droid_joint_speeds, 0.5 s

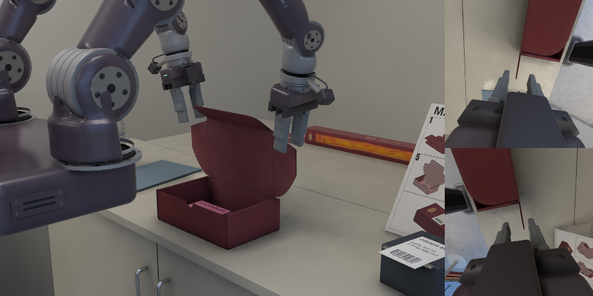R joints 2 36 4 97 20 40 -107, 513 -155 209, 8 21 -97, 100 1 9, 40. L joints 3 28 16 90 18 42 -105, 510 164 222, 9 -20 -98, -100 -2 -8, 40. Torso joints 878. Base. Camera -327 -924 486, 63 73 -25, 76 -65 -1

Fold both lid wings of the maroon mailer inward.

[-0.01, 0.14, 0.01, -0.13, 0.00, 0.02, -0.01, 0.67, -0.03, 0.16, 0.04, -0.08, 0.04, -0.09, -0.02, 0.67, 0.000, 0.000, 0.000, 0.000]
